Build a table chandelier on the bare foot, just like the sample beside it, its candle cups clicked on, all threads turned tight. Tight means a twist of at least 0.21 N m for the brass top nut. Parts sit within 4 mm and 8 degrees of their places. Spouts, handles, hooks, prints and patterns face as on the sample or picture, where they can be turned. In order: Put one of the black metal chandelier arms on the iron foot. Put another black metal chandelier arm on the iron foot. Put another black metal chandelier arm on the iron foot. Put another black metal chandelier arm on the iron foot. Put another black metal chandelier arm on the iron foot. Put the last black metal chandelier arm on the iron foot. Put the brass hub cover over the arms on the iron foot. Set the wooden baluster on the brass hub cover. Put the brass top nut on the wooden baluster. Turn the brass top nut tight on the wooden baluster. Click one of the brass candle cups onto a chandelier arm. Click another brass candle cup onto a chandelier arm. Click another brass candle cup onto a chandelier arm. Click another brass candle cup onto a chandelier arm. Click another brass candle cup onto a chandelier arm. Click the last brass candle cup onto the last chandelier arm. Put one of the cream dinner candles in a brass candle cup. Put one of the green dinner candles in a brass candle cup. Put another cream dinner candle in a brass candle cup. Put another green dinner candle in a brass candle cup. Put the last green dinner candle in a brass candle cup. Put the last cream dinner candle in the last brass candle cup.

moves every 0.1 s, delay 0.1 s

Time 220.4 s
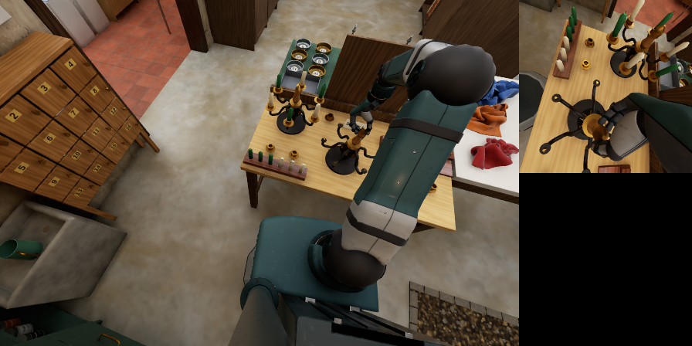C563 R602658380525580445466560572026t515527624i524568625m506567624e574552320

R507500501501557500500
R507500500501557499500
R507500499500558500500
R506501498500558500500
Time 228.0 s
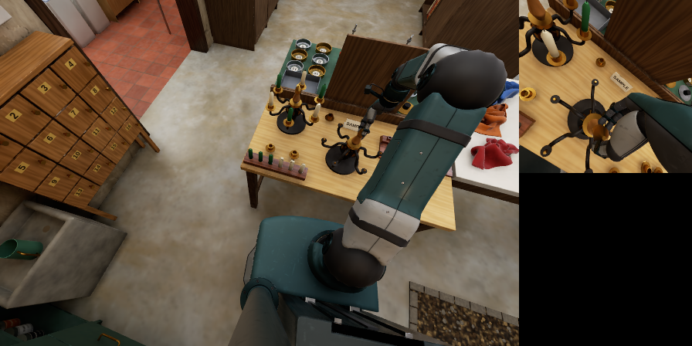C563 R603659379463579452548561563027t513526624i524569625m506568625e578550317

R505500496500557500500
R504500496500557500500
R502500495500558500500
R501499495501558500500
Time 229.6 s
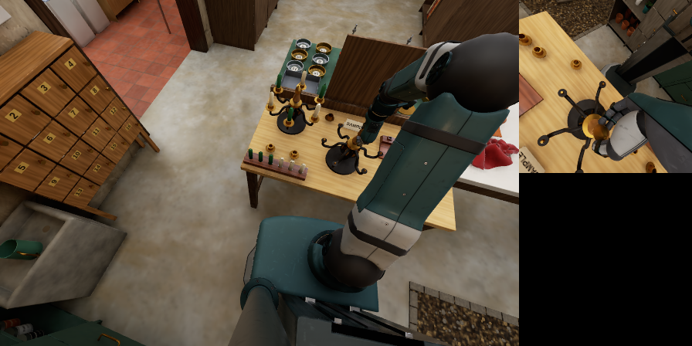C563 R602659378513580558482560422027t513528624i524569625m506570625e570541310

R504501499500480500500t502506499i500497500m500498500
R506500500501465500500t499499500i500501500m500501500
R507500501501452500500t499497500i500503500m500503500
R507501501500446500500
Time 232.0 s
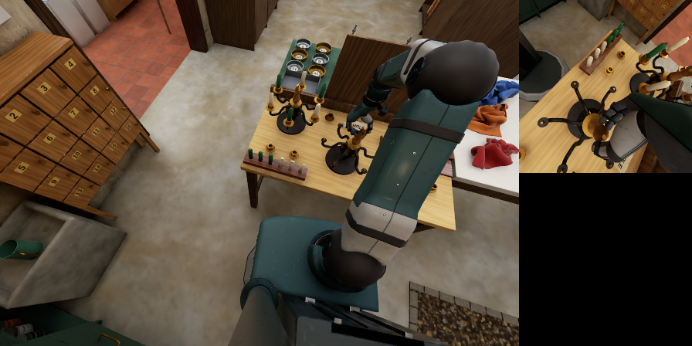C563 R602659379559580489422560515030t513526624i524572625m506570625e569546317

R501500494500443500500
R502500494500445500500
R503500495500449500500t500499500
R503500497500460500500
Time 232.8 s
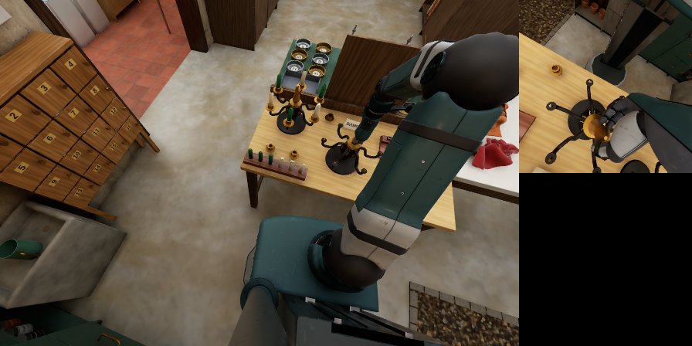C563 R602659378533580551457560433031t513525624i524571625m506571625e569541311

hold
Rt502504500i500495500m501501500
Rm501501501
Rt502499500i500499500
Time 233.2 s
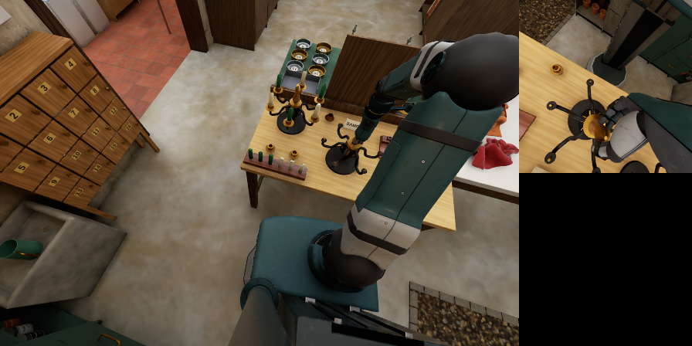C563 R602659378533580551457560433030t514526624i524570626m506571625e569542311

Rt502510497i499495498m500495499
Rt503523493i498489497m499489497
Rt503531488i498484495m499485494
Rt503530489
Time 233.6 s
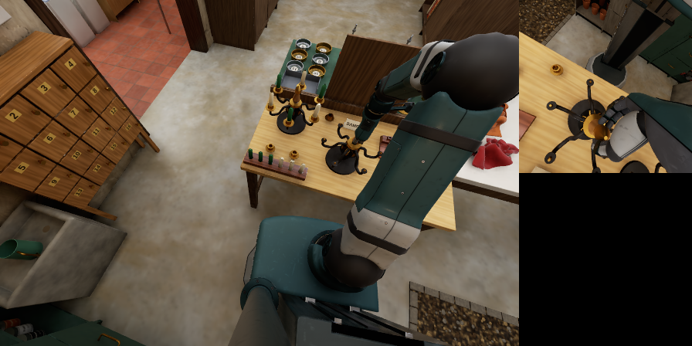C563 R602659378533580551457560433027t515528624i524569625m506571625e569542311

Ri498484496m500485495
R500500500500501500500m500486496
R500500500500506500500m500487496
R500500501500512500500t502527490i498486496m501489497
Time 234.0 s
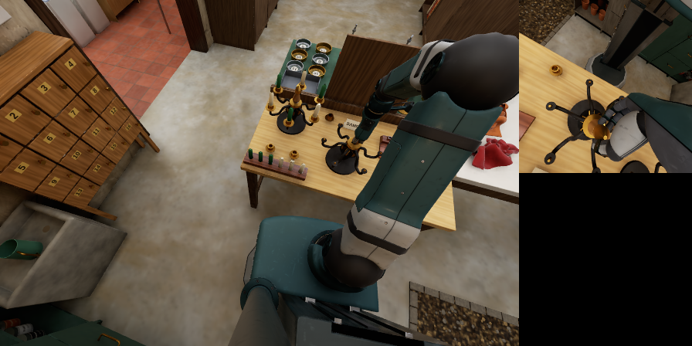C563 R602659378535580549454560434025t514528624i524568625m505569624e569542311

R499500502500522500500t502523492i498489496m501492497
R498501503501532499500t503526491i498487496m501490497
R498501504501537499500t504529489i498487496m500488496
R499501505501538499500t504530488m500487496
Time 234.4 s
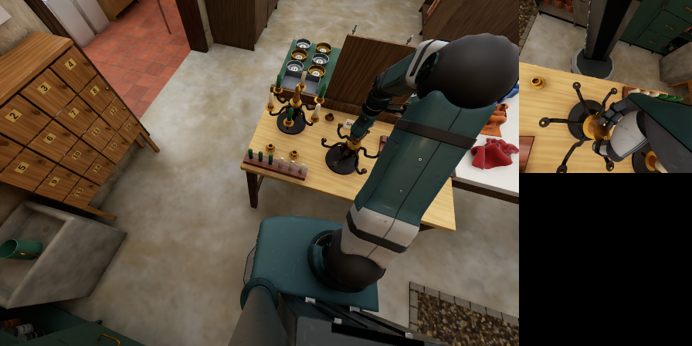C563 R602659378552580529430560460025t513528624i525566625m506569624e569543314

R499501506501538500500i497487496
R500501506501539499500t505530488
R501501506501539499500
R501501506501539499500
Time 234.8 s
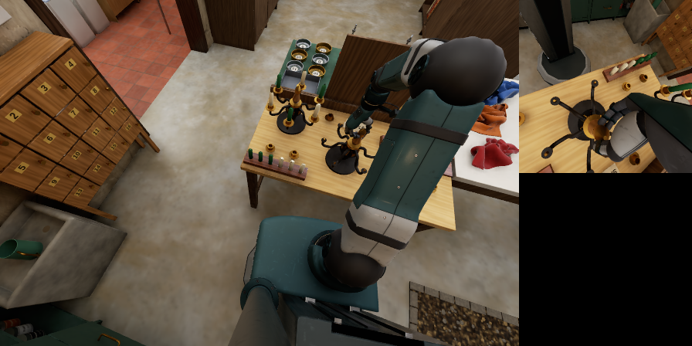C563 R602659379560580495420560505025t513528624i524566625m507569624e570546317

R502501506501539499500
R503501506500539500500
R504501506500538500500
R504501506501538499500
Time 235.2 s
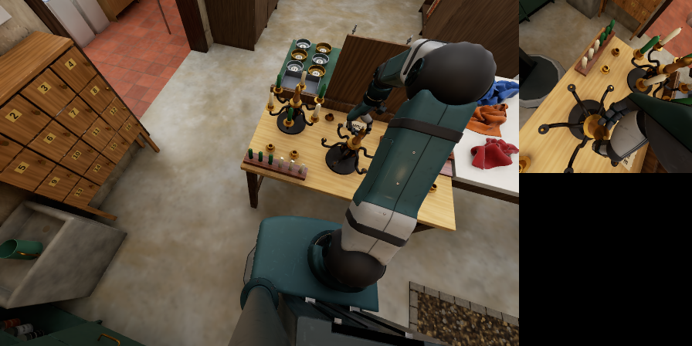C563 R602659379547580462437561548025t514527624i524566625m507569624e572550320

R505501505501539499500
R505501504501539500500
R506501504500539500500
R506501503500539500500
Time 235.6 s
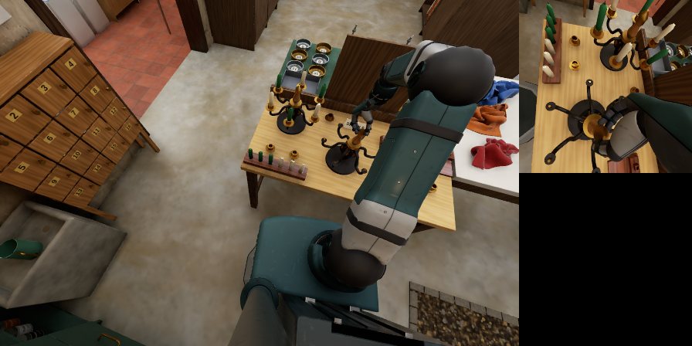C563 R602659380518580442475560576025t514527624i524566625m507568624e574552321

R506501503500539500500
R506501502500539500500
R507501501500539500500
R507501500500538500500
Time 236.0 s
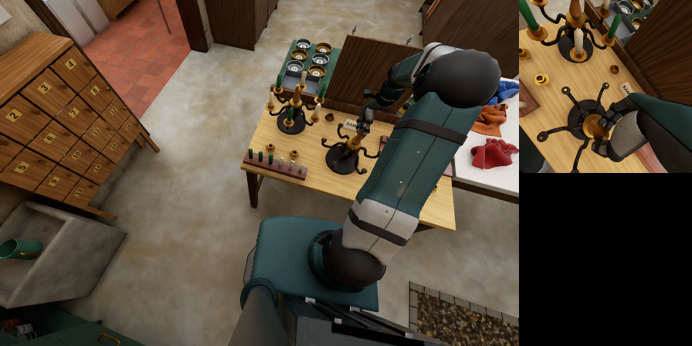C563 R603659380483580442522560577025t514526624i524566625m507568624e577552320

R506501500500538500500t504533487m499490496
R506501499500539500500
R506501498500539500500
R505501498500539500500
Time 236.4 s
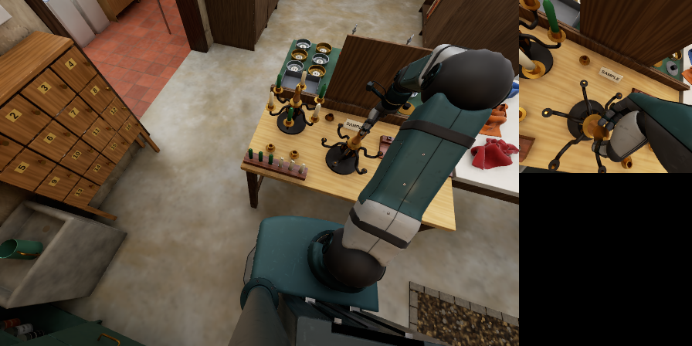C563 R603659379454580461561560552025t513526624i524565624m506567624e578550317

R505501497500539500500
R504501496500539500500
R504501496499539501500
R503501496499539501500
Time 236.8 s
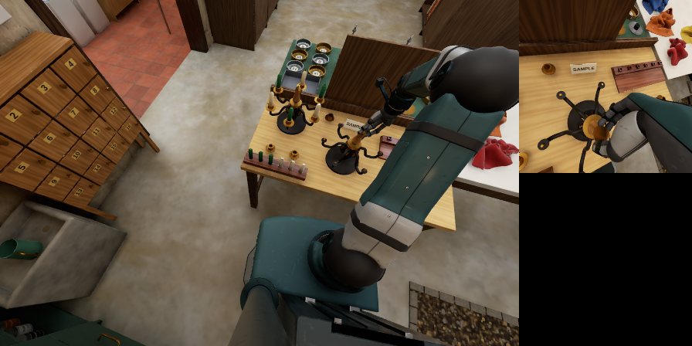C563 R603659379440580494580560509024t512527624i524565624m506567624e578547314

R502501496500539500500
R501501495500539500500
R500501495499538501500
R500501496499535501500
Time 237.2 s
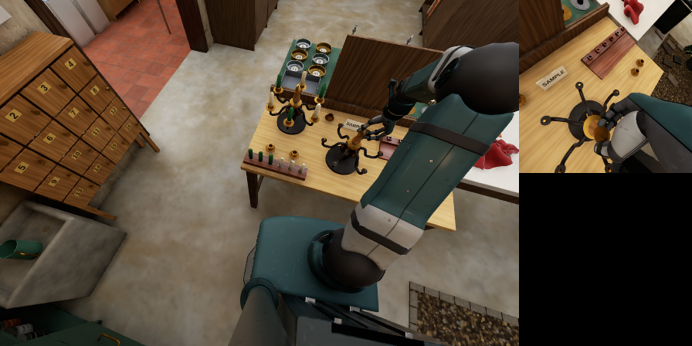C563 R604659379447580528571560464024t509527624i523564624m506568624e576544311

R500501496500527500500t510533487i498491497m500489497
R499501497500517500500
R500501498499509501500
hold
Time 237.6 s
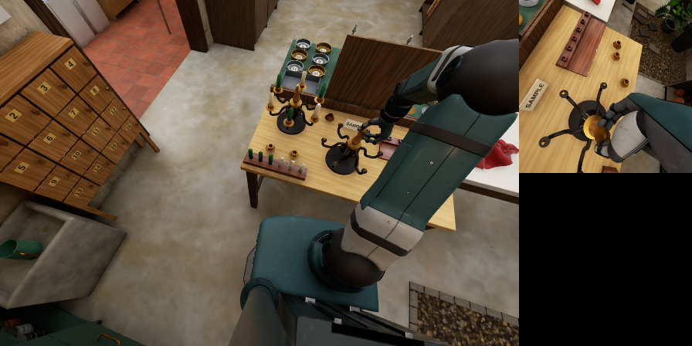C563 R604659379457580542558560445024t508527624i523563624m507569624e575543310

Rt512533487
hold
hold
R500502499500506500500t513533486
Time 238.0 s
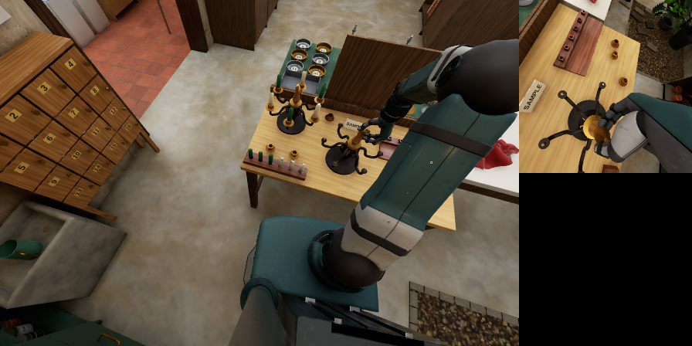C563 R604659378457580542558560445024t509527624i523563624m507569624e575543310

R499502498500514500500
R498502498500525500500
R497502499500532500500
R497502499500528500500
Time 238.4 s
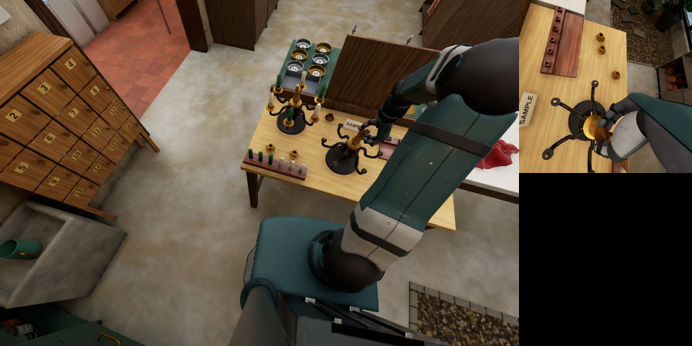C563 R604659378470580553540560431024t509527624i523563624m507570624e574542309

R499502500499519500500t514532487m498487497
R500502501499510500500
R500502501500503500500
hold
